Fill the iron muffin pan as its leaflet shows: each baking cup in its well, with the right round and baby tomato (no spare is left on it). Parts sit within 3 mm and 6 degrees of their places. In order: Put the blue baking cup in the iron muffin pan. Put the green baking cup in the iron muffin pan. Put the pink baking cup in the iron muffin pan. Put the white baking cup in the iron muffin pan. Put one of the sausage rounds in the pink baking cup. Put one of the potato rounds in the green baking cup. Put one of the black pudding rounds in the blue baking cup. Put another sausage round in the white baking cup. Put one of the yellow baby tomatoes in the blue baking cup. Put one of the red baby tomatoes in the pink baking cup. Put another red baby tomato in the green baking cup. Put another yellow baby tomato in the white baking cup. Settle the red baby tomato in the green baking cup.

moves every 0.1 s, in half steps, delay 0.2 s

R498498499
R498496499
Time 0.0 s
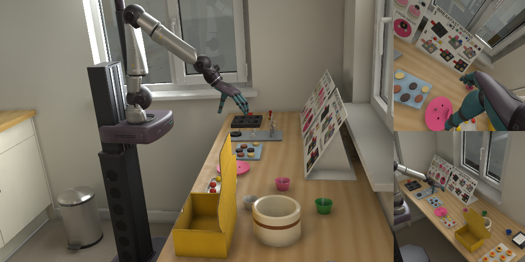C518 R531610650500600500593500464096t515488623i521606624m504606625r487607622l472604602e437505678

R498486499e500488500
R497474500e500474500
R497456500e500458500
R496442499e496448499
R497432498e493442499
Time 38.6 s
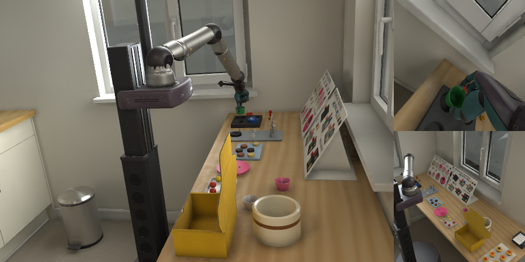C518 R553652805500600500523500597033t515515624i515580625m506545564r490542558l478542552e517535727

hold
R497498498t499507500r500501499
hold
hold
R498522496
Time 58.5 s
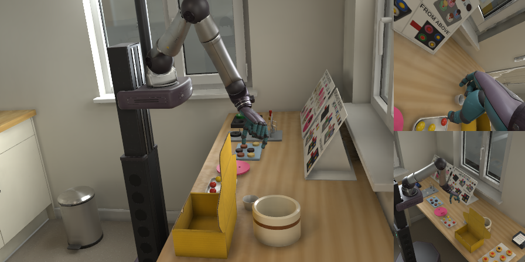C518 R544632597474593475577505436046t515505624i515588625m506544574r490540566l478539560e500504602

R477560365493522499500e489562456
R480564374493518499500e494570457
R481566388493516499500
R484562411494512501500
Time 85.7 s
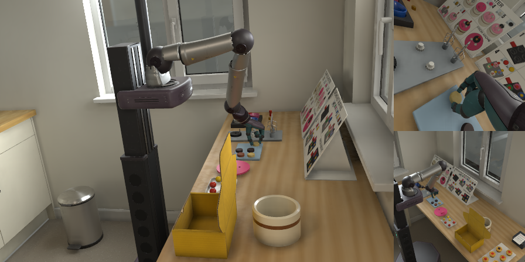C518 R559665696500600500596500529015t515526625i515567626m506544569r490541561l479540556e543538641

Rt501505499i501495499
Rt500500499i500501499m500500502r500500502l500500502
Rt500494500i500507500m500501503r500500503l500499504
Rt500492500i500509500m500501503r500501503
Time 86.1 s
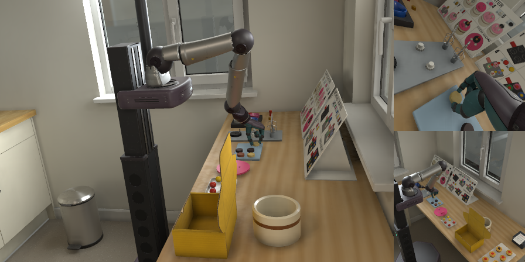C518 R559665696500600500596500529016t515525625i515568626m506544569r490541561l478540555e543538641

Rt500493500i500508500m500500502r500500502l501499503
Rt500496500i500503500m500500502r500500502
Rt500499500m500499502r500499501
Rr500499501
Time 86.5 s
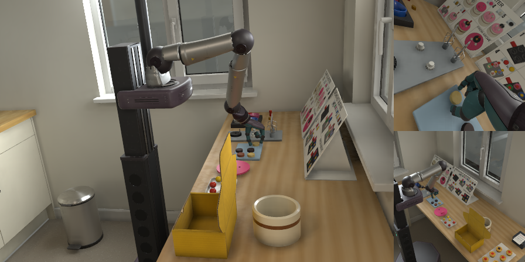C518 R559665696500600500596500529028t515517625i515576626m506544573r490541565l479539560e543538641

R498488496
R495472491500498500500
R488458470500492500500e480460464
R479452440500484500500
R468458408500476500500
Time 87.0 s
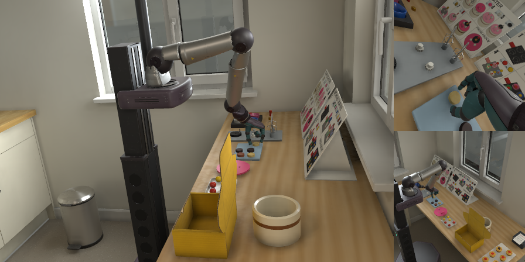C518 R559662695500600500595500530028t515517625i515576626m506543574r490540566l479539560e542535640

R461468385500470500500
R456482378500470500500
R458494385500472500500
R463504402500478500500
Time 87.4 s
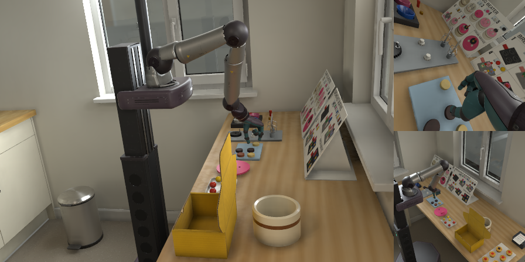C518 R554657677500600500590500544028t515517625i515576626m506543574r490540566l479539560e533528624

R473512422500484500500e440512412
R480514445502490501500e456516437
Re471514459
hold
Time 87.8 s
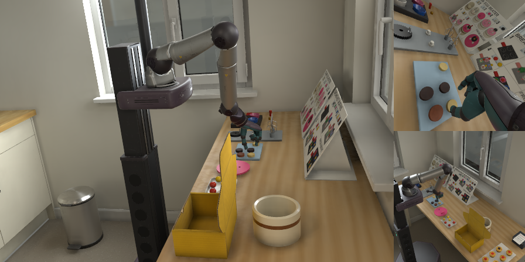C518 R550658666500600500586500552028t515517625i515576626m506543574r490540566l479539560e524528609

hold
hold
hold
hold
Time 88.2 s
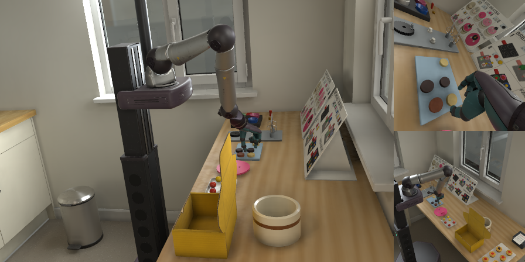C518 R549659664500600500585500552028t515517625i515576626m506543574r490540566l479539560e522529606

hold
R498514499
R498528499
R498538499
R498536499
R497524500
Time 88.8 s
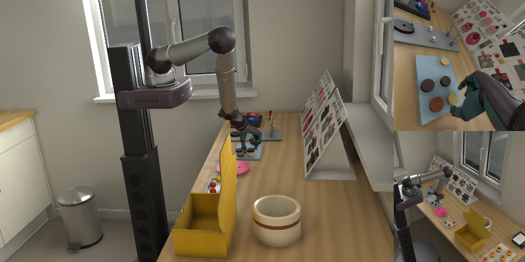C518 R549662664500600500585500552028t515517625i515576626m506543574r490540566l479539560e522533606

hold
R497504500
hold
hold
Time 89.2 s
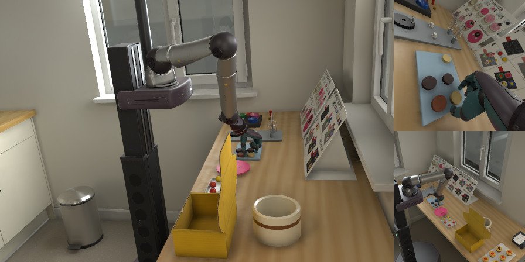C518 R549665664500600500585500552028t515517625i515576626m506543574r490540566l479539560e523536606

hold
Rt500512500i500488500
Rt500505499i500495499r500500499l500500499
Rt500503500i500495500r501500500l500500499
Rt500501499i500496499
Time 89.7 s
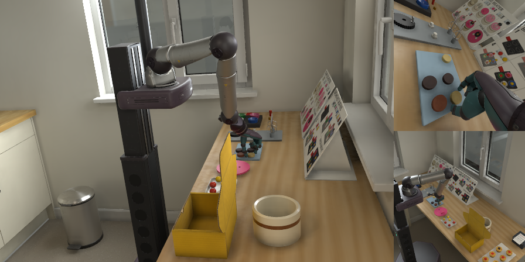C518 R549665664500600500585500552018t515524625i515570626m506543574r490540566l479539560e523536606

Rt501505499i501492499m500500498r500500499l500500499
Rm500500497r499500497l500501498
R500490500i500495499m500500497
R499476502t500504500m500500497r500500497l500501498
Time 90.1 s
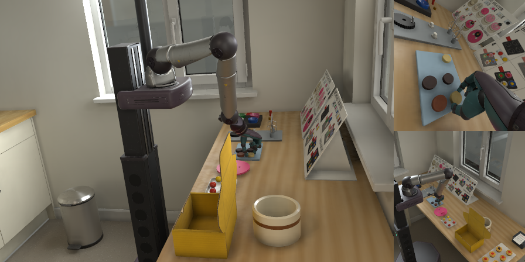C518 R549665664500600500585500552017t515524624i516567625m507543572r490540564l479539558e523536606

R498456512498498499500r500501498l500500498
R498440529498496499500t500505499m500500498r500501498
R501430557500492500500
R501428585500490500500
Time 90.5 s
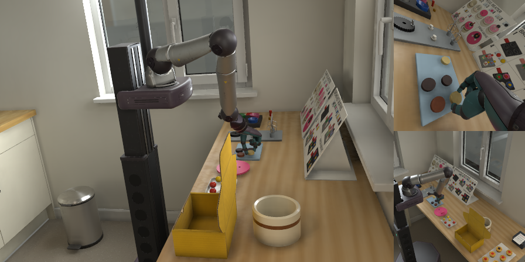C518 R549660665500600500585500553017t515523624i515567625m507543569r490541561l478540556e523530608

R501432611500486500500
R500440628500484500500e546442613
R500450638500482500500e545452620
R501458644500482500500e542462628
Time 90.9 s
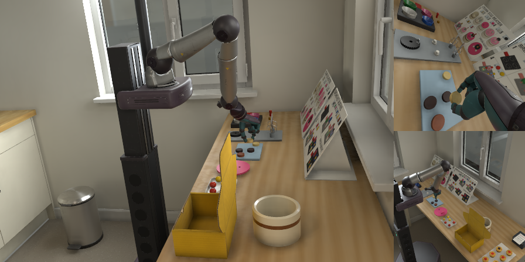C518 R550650680500600500581500558017t515524624i515567625m507543568r490541561l478540555e529520621

R501464646500480500500e536468631
R501470646500480500500e530474633
R500476648500478500500e522480633
R500480648500478500500
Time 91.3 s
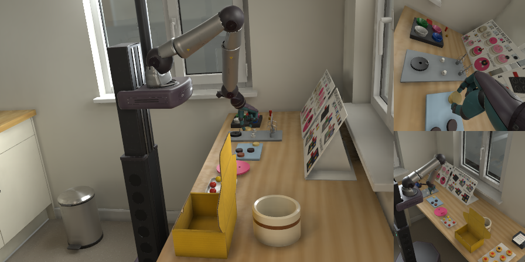C518 R550644703500600500575500567017t515524624i515567625m507543568r490541561l478540555e535514641

R500484651501478498500
R500488651501478498500
R500490651501478498500t499504499
R500494648500476500500
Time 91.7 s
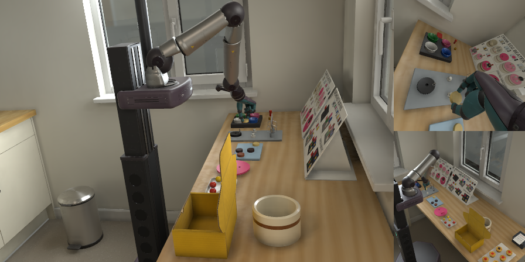C518 R551642729500600500565500576017t515524624i515567625m507543568r490541561l478540555e537512662

R500496648500476500500
R500500648500478500500
R501502649503478500500
R500506648503480500500
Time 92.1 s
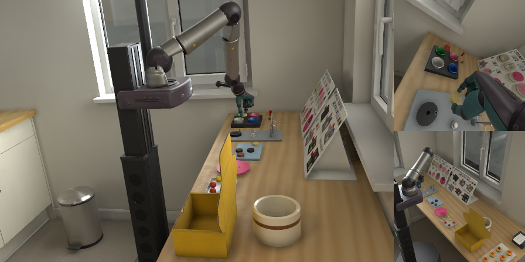C518 R552641749500600499556501583017t514523624i515567625m507543568r490541561l478540555e535512682

R500510648501480498500
R500514648501480498500
R500520648500480500500
R500524645500482500500
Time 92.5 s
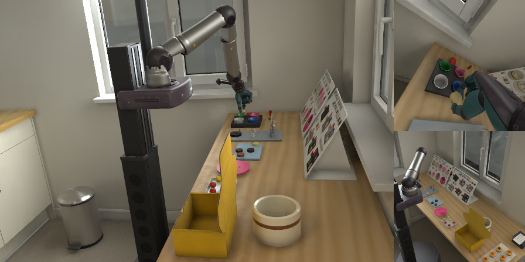C518 R552643772500600500547500588017t514523624i515567625m507543568r490541561l478540555e530517700

R500530635501484498500
R498534621501486498500
R498536598501490498500
R499534576
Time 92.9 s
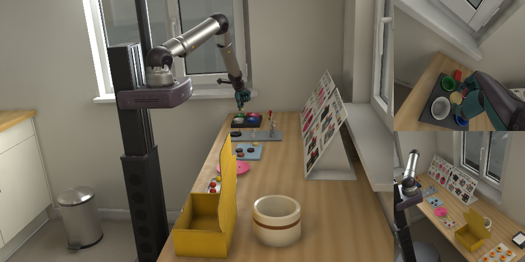C518 R553648794499600500539501592017t514523624i515567625m507543568r490541561l478540555e523527717

R499526550501496498500
R499516527
hold
hold
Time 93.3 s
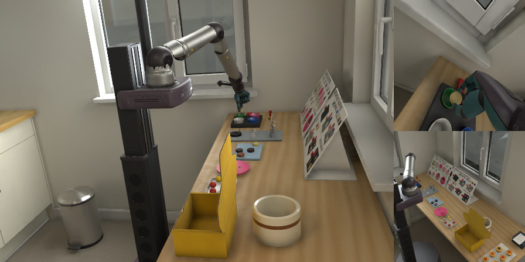C518 R553653804500600500536500593017t514523624i515567625m507543568r490541561l478540555e519535725

hold
hold
R496512499
R496524499
R496532499
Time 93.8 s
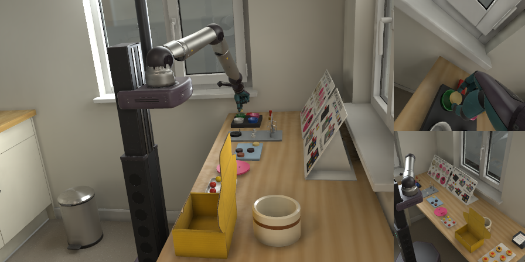C518 R553653805500600500536500593017t514523624i515567625m507543568r490541561l478540555e519536725

R497528500
R497518500
hold
hold
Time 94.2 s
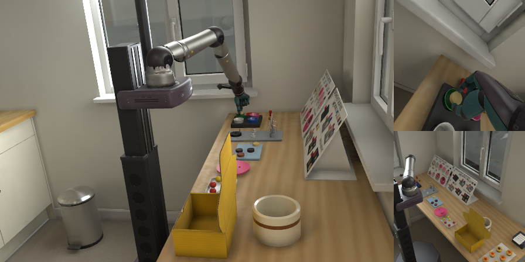C518 R553658805500600500536500593017t514523624i515567625m507543568r490541561l478540555e520540725

hold
hold
hold
R498498496
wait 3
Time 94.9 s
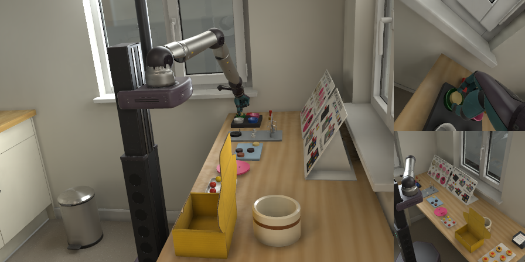C518 R553659805500600500536500593017t514523624i515567625m507543568r490541561l478540555e520541725

Rt501504500i501497500
Rt500501500i500499500
Rt500499500i500501500
Rt500496500i500503500
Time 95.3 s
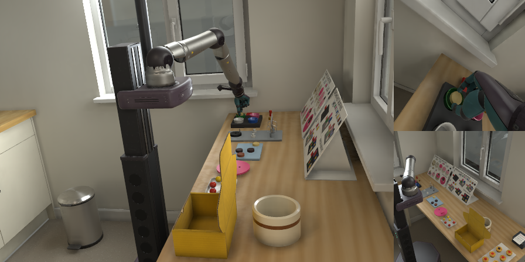C518 R553659805500600500536500593017t514523624i515568626m507543568r490541561l478540555e520541725

Rt500495500i500505500
Rt500494500i500508500m500500502r500500502l500500502
Rt501497500i500506500m500500504l501499502
Rt501499500m500500505r500500502l501499503
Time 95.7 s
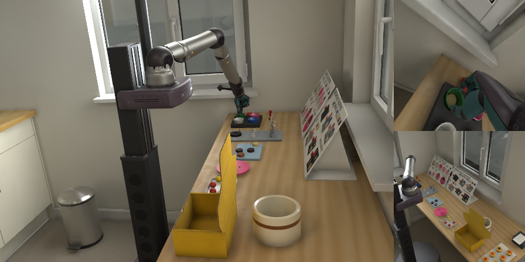C518 R553659805500600500536500593025t514518624i515573626m507543569r490541561l478540556e520541725

Rr500500502l500500502
Rr500500502l500500502
R497496498r500500502
R497480490500502500500
R497460478500504500500r500499501
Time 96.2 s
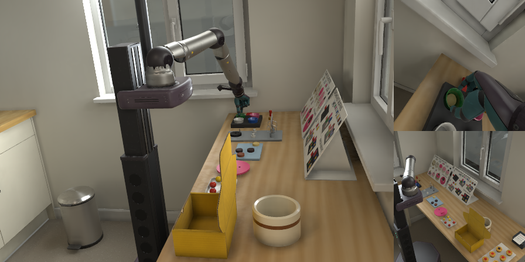C518 R553659805500600500536500593028t515517624i515577626m507543574r490541565l478539559e520541725

R499442450500508500500
R495436419500512500500
R496440389500516500500m500500501
R496448369500520500500
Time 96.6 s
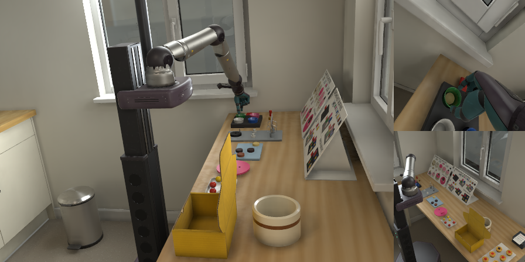C518 R553653801500600500538500592028t515517624i515577626m507543574r490540566l479539559e521531721

R495458358500522500500e540424401
R494466353500526500500e541436394
R494474350499526502500
R493478349499528502500
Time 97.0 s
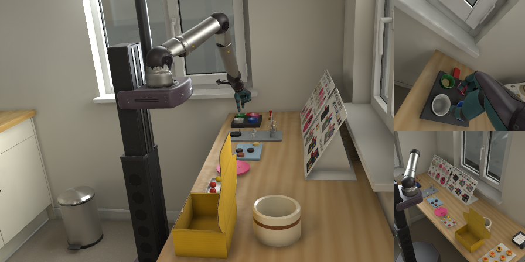C518 R553645781500600501548499588028t515517624i515577626m507543574r490540566l479539559e528519706

R493484349499528502500
R494488347500530500500
R494494347500530500500
R494498347500530500500
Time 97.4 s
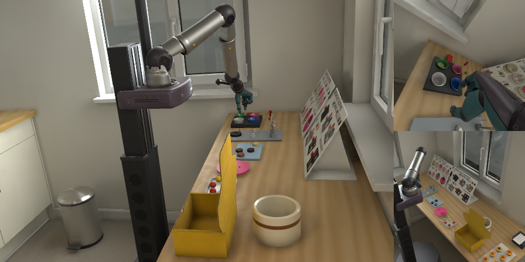C518 R552642755500600501562500578028t515517624i515577626m507543575r490540566l479539559e533513689

R494500347499530502500e515494397
R495504348499530502500e513496393
R494506350500530500500e510502391
R494510350500530500500e506508390
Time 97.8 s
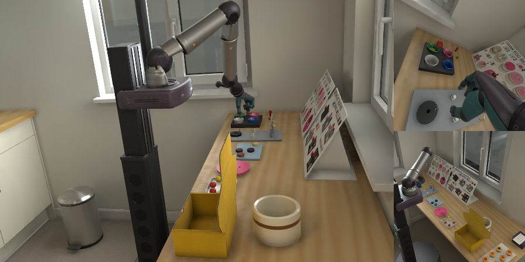C518 R552642734500600501573500569028t515517624i515577626m507543575r490540566l479539559e536511672

R493516349498530499500e503512387
R494520350498528499500
R494526350500526500500
R495530355500524500500
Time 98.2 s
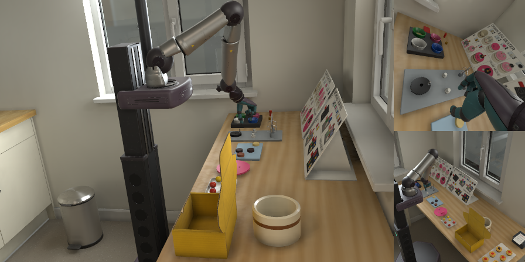C518 R552644711500600500583500556028t515517624i515577626m507543575r490540566l479539559e537512654

R493536367500520500500
R495538384500516500500
R494538408500512500500
R497534433500508500500
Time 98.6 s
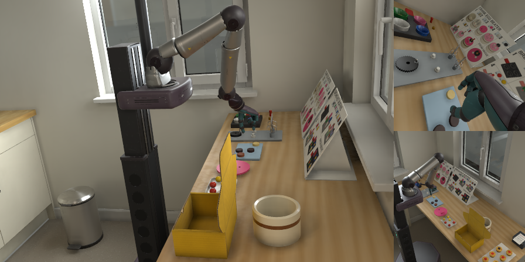C518 R551649689500600500589500545028t515517624i515577626m507543575r490540566l479539559e535517637

R497524459
hold
hold
hold
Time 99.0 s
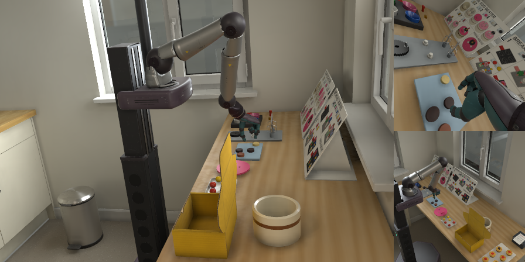C518 R551654679500600500591500541028t515517624i515577626m507543575r490540566l479539559e534522630

hold
R497524498
R497548498
R496564499e521572493
R497562500e518570494
